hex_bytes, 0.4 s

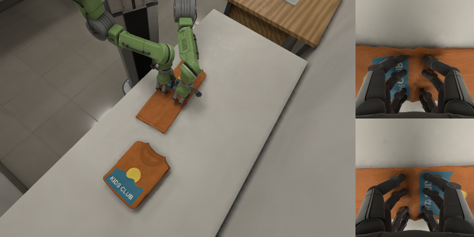R -2 804 500, 6 100 -3, 55 0 83, 36, tips 19 -26 146, 18 26 146, -18 26 146, -18 -26 146. L 83 804 441, -5 100 3, -56 0 -83, 35, tips 18 24 147, 18 -27 146, -18 -25 147, -18 25 147. Base. Camera 1622, 7 93 36, 100 -8 0

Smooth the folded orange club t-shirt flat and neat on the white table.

7FF802807800800800CEA80083A7FF8007CE7FD8007C68008008468008007FF7FA800800800D718007A980080082C7FE8008468018007B7800800800800
